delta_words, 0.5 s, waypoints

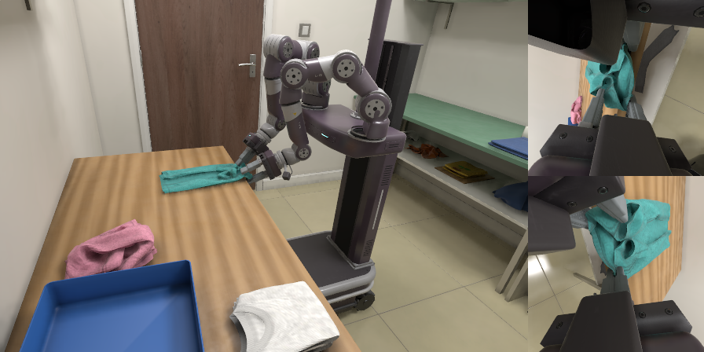R -66 530 1136, -61 69 -40, -65 -72 -25, 5. L -36 535 1044, -88 43 -18, 40 90 17, 40. Base. Camera 1326, 2 45 89, 100 -5 0

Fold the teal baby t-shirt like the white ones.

R right 0 tipright 1 close 5 L right 3 up 6 away 1 tipaway 1 tipright 1 close 20 B500500500
